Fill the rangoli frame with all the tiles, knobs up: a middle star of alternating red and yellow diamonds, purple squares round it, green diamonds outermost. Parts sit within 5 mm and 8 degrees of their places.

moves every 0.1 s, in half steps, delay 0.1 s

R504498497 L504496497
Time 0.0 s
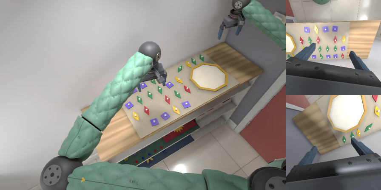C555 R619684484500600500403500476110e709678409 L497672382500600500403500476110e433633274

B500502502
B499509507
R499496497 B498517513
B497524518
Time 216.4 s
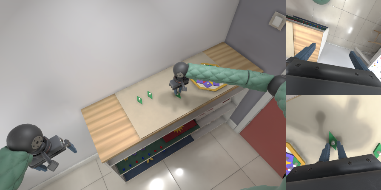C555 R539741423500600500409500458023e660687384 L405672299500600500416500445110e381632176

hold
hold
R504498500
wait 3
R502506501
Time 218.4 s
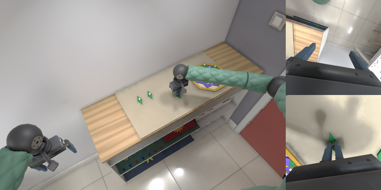C555 R539746423500600500409500458011e659689384 L405672299500600500416500445110e381632176

hold
R503486499
R503466499
R506454501500498500500
R514454503500496500500
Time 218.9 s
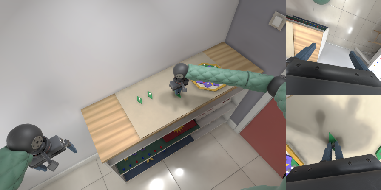C555 R539743423500600500409500458011e660688384 L405672299500600500416500445110e381632176

R535460511500492500500
R562472520500484500500
R585486527500478500500
R602494533500476500500
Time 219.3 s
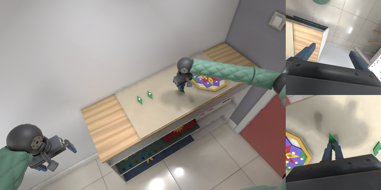C555 R546735425500600500412500452011e666682384 L405672299500600500416500445110e381632176

R604500534498474499500
R607504536500472500500e564458480
R597508531500476500500
R583508526500480500500
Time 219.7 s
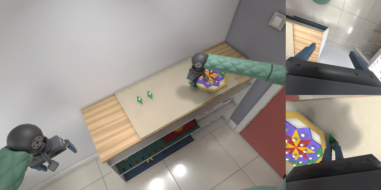C555 R571735434500600500425500433011e686671378 L405672299500600500417500445110e381632176

R556508517500486500500
R529506510500492500500
R510504503
hold
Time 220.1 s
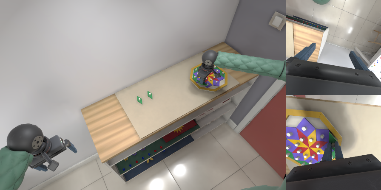C555 R581737438500600500432500427011e691668376 L405672299500600500417500445110e381632176

hold
hold
R502496496
hold
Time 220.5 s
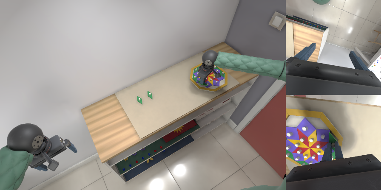C555 R581737438500600500432500427011e691668376 L405672300500600500416500445110e381632176

R500496496
hold
hold
hold
R500508496498498504500
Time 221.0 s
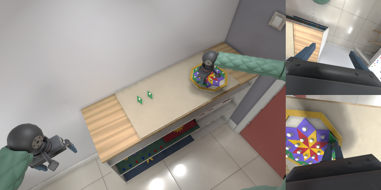C555 R581737438500600500432500427011e691668376 L405672300500600500416500445110e381632176

R498518495495498506500
R499518497493500505500
R500514500493500505500
R503508499496500504500
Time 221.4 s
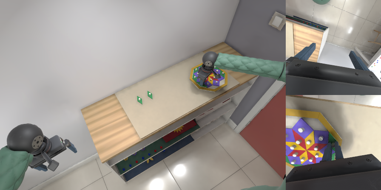C555 R581741437497600496432495426011e691669375 L405672299500600500417500445110e381632176

R503500499
R504498500503500499500
R504498500504500496500
R503500499507500495500
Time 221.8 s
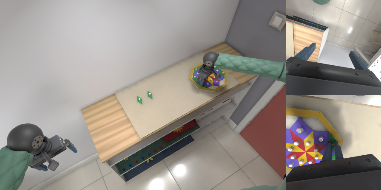C555 R581742438495600495433493427011e691670375 L405672300500600500416500445110e381632176

R499502497507500495500
R499504497507500495500
hold
R501500498
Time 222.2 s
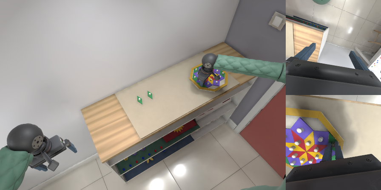C555 R581743438499600500432499426011e691670375 L405672300500600500417500445110e381632176

hold
hold
R501500498500500500512
hold
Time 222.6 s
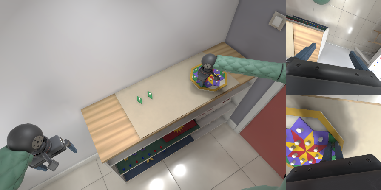C555 R581743438500600500432500426011e690670375 L405672299500600500416500445110e381632176

hold
hold
R503494499
R503480499
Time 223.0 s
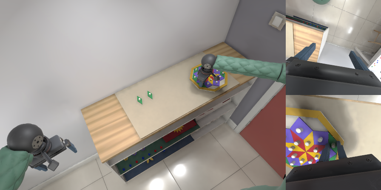C555 R581744438500600500432500426023e690670375 L405672300500600500416500445110e381632176

R499466497
R491464496500502500500
R477466493500506500500
R445472486500512500500
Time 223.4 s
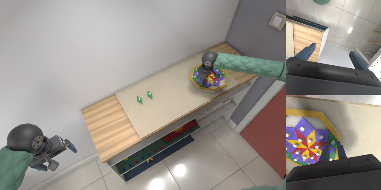C555 R579737437500600500431500428023e690669376 L405672299500600500417500445110e381632176

R416482480500518500500
R391490477500524500500e410544537
R377494474500526500500
R376496471500526500500
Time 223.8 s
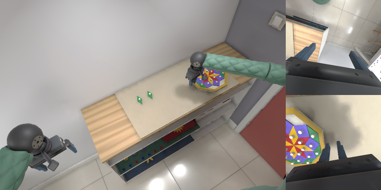C555 R560735433500600500421500439023e678675381 L405672300500600500417500445110e381632176

R375496469500528500500
R377496472502528501500
R377496472502526501500
R380498471500526500500e377534519
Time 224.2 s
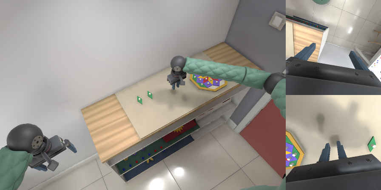C555 R528734426500600500409500459023e649688388 L405672299500600500416500445110e381632176

R377498472500528500500e374528515
R377498474502528501500
R375500473502526501500
R377508472499526502500
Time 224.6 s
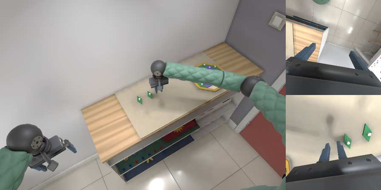C555 R504735421500600500403500476023e629692389 L405672299500600500417500445110e381632176

R382516472499526502500
R400518477502524501500e388514486
R424518482502518501500e412508487
R456516489502510501500e443506489
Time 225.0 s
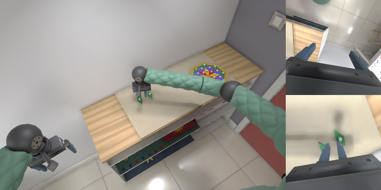C555 R479739415501600500400501495023e604697387 L405672299500600500416500445110e381632176

R482512496
R498504499501502503500
hold
hold
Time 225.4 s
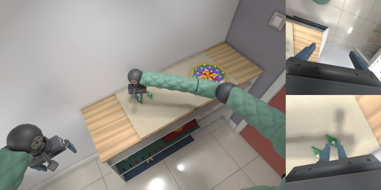C555 R475741414500600500400500499023e598698386 L405672299500600500416500445110e381632176

hold
hold
hold
R504496502
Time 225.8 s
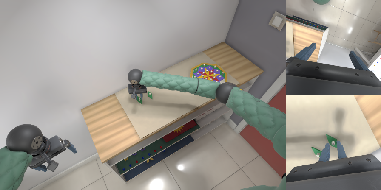C555 R474741414500600500400500499023e598698386 L405672299500600500417500445110e381632176

hold
R504498502
hold
hold
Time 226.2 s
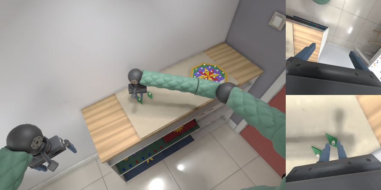C555 R475741415500600500400500499023e598698386 L405672299500600500416500445110e381632176

hold
R503506499
R503516499498500499500
R503518499
R503512499
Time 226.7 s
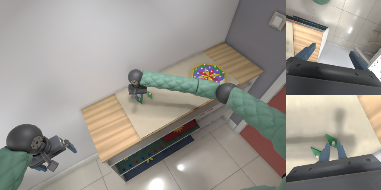C555 R475743415500600500400500499023e598699385 L405672299500600500417500445110e381632176

R503506499
R503500499
R503498499
hold
hold
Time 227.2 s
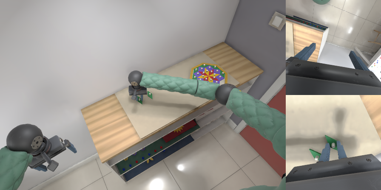C555 R475746415500600499400500499023e598700385 L405672299500600500416500445110e381632176

R503496499500498500477
hold
hold
hold
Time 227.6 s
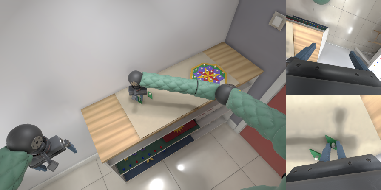C555 R475746415500600499400500498011e598699385 L405672299500600500416500445110e381632176

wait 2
R503494499
R503478499
R504458500
R511452501
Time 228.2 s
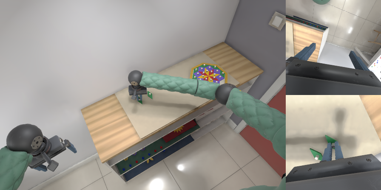C555 R475744415500600499400500498011e598699385 L405672299500600500416500445110e381632176

R524456501500494500500
R554466505500486500500
R582476510500478500500e564484514
R605488514500472500500e588484513
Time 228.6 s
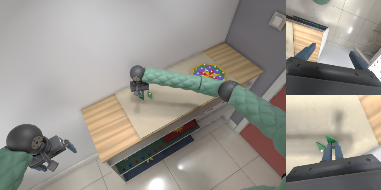C555 R480735416500600500400500493011e604696387 L405672299500600500416500445110e381632176

R614496513498470499500e595486507
R621500514498468499500e601484504
R620498515500468500500
R622498516500468500500
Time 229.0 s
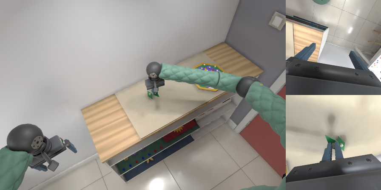C555 R504734419500600500404500470011e627692390 L405672299500600500416500445110e381632176

R616498514498468499500
R620498515498468499500
R618498514498468499500
R619496517500468500500
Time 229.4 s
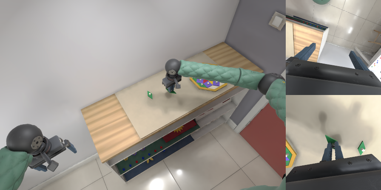C555 R530734422500600500415500448011e652686387 L405672299500600500417500445110e381632176

R620498515500468500500e593456480
R620500515500468500500
R618498514499468502500
R620498515498468499500
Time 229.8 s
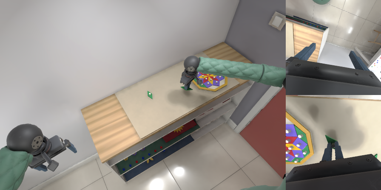C555 R556734426500600500430500428011e675676382 L405672299500600500417500445110e381632176

R616498514500468500500
R616504514500468500500
R614506514500470500500
R599508512500474500500
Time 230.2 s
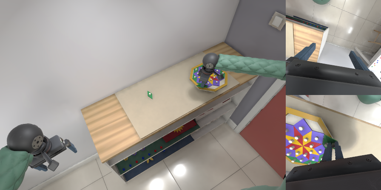C555 R583735430500600500451500413011e695664374 L405672299500600500416500445110e381632176

R579508508500480500500
R547506505500488500500
R521504502501494498500
hold
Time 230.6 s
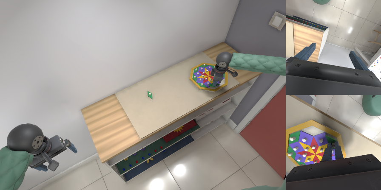C555 R600737432499600500465500406011e706656367 L405672299500600500417500445110e381632176

hold
hold
hold
hold
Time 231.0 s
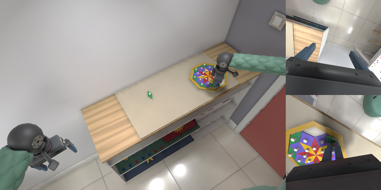C555 R600737432500600500466500406011e706656367 L405672300500600500416500445110e381632176

hold
R499496497
R497496496
hold
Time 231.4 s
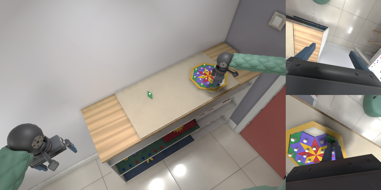C555 R600737432500600500466500406011e706656367 L405672300500600500416500445110e381632176

R499498497
hold
hold
R500506496496498500500
R500518496491498500500
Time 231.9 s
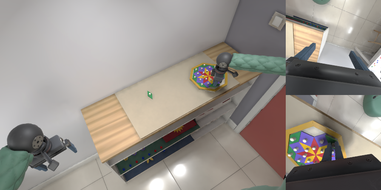C555 R600738432500600500466500406011e706656367 L405672300500600500416500445110e381632176

R501520498491498500500
R501514498491500500500
R501506498494500499500
hold
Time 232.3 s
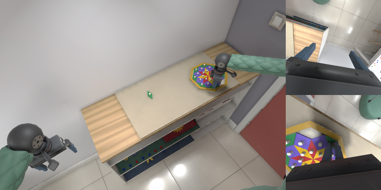C555 R600742432500600493467493406011e704659368 L405672300500600500416500445110e381632176

R498496499502500501500
R497496501506502501500
R498500499509500500500
R501502498511500501500
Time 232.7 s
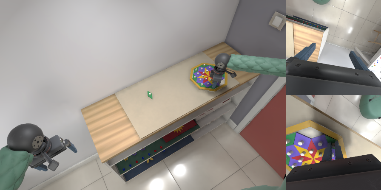C555 R600742432500600495466495406011e704659368 L405672300500600500416500445110e381632176

R501504498508500502500
R501502498
R502500496502500501500
hold
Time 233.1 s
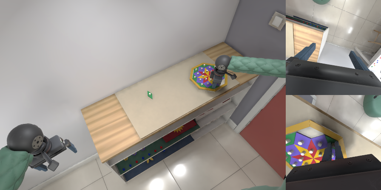C555 R600743432500600500467499406011e705658368 L405672299500600500417500445110e381632176

R501500498
hold
hold
R501498498
hold
hold
hold
R501496498
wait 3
R499496497500500500512
hold
hold
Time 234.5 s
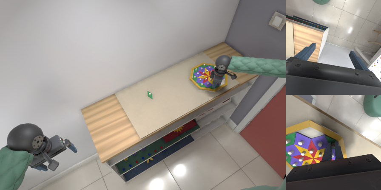C555 R600743432499600500467499406011e705658368 L405672300500600500416500445110e381632176

R501498498
R501494498
R502482496
R499472497
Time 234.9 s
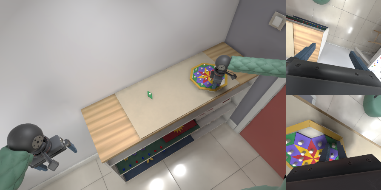C555 R600742432499600500467499406023e705658367 L405672300500600500416500445110e381632176

R490466497
R475466496
R443474494
R410484493500502500500
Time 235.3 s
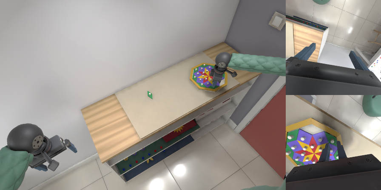C555 R596736432499600500467500406023e702659370 L405672299500600500417500445110e381632176

R388492491
R376496489501502498500
R376496489501502498500
R372496487502502501500e387554546
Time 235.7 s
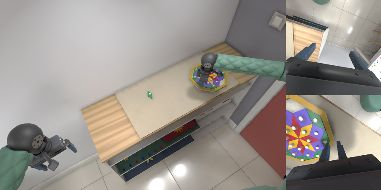C555 R574735431500600500465499406023e688670377 L405672300500600500416500445110e381632176

R376494489502502501500
R377496490500502500500
R371498489500502500500
R376496489502502501500
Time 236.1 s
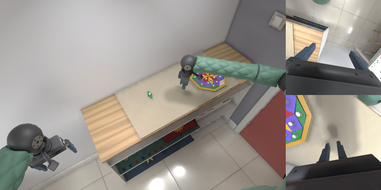C555 R545735428500600499464499407023e665680385 L405672299500600500417500445110e381632176

R374498488502502501500
R377502490500502500500
R379508491500502500500e371520516
R381514492502502501500e374516511
